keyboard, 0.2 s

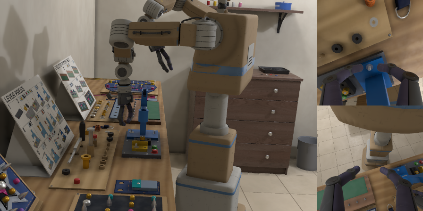R 62 282 1848, 49 86 -15, -32 1 -95, 47, tips 0 -33 146, 0 32 146. L -113 510 1663, 8 100 -1, 33 -2 94, 29, tips 0 23 130, 0 -23 131. Base. Camera 562, 1 24 97, 100 -5 0

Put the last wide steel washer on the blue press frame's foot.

L> a37 f5 w20 i1 e8 j2
